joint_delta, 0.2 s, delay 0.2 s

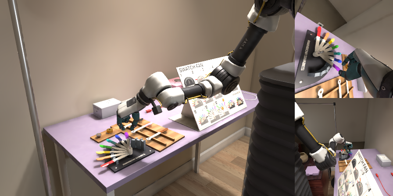R joints -1 26 94 -11 -69 30, 411 -485 81, -15 -33 -93, 88 -48 3, 8, tips 15 30 125, 15 63 126, 7 44 74, -10 41 65, -22 39 59. Torso joints 444. Base. Camera 858 232 508, -57 -75 -34, -79 61 -1

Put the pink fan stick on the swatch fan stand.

R432655551643357824499t500500500i500499500r500499501l501500500 B500500500
